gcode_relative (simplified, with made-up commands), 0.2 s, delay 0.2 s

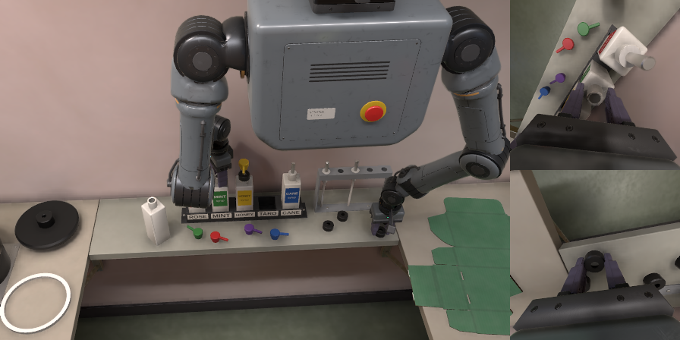R 224 -289 17, 9 0 -100, 1 100 0, 35. L 346 232 176, 0 0 -100, 92 39 0, 41. Base. Camera -805 222 1336, 71 -6 -70, -8 -100 1

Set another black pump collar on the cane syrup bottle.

T1 G91 G1 X-1.4 Y0.4 Z13.7 A0.0 B0.0 C0.0 S0.3
T2 G91 G1 X-0.2 Y-0.4 Z1.5
